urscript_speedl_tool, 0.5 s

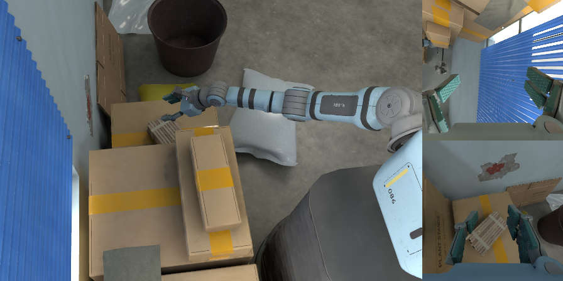R -63 1172 730, -67 72 19, 16 -12 98, 60. L 52 792 -45, -64 38 67, -71 6 -71, 120. Camera 1773, 6 88 46, 100 -7 0

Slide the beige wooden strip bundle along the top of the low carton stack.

speedl(in_tool([-0.041, -0.007, 0.040, 0.00, 0.00, 0.00]), a=5) # right
rq_move(128) # right
speedl(in_tool([-0.001, 0.000, 0.000, 0.00, 0.00, 0.00]), a=5) # left
rq_move(0) # left
